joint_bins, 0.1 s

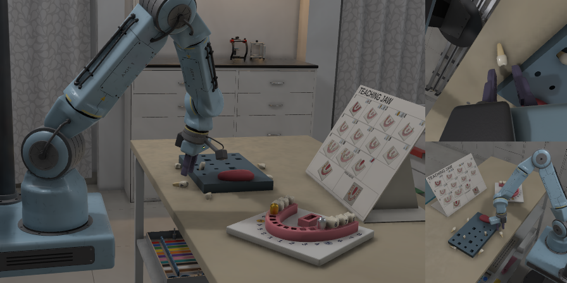R joints 23 34 50 127 -34 45 -112, 396 139 52, -19 14 -97, 61 79 -1, 26. Torso joints 523. Base. Camera 41 -1372 494, 26 94 -23, 96 -26 3

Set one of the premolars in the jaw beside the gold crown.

137 137 134 122 133 140 113 90 128 128 128 128
